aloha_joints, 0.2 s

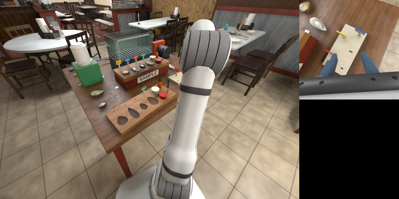R joints 40 20 82 -4 45 8, 563 -431 163, 38 -38 -84, -71 -70 0, 55. Torso joints 261. Base. Camera -1 115 498, 67 -31 -68, -42 -91 0
[0.691, 0.351, 1.439, -0.074, 0.784, 0.141, 0.50, 0.261, 0.000, 0.000, 0.000]

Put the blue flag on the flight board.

[0.673, 0.493, 1.278, -0.297, 0.843, 0.543, 0.52, 0.261, 0.000, 0.000, 0.000]
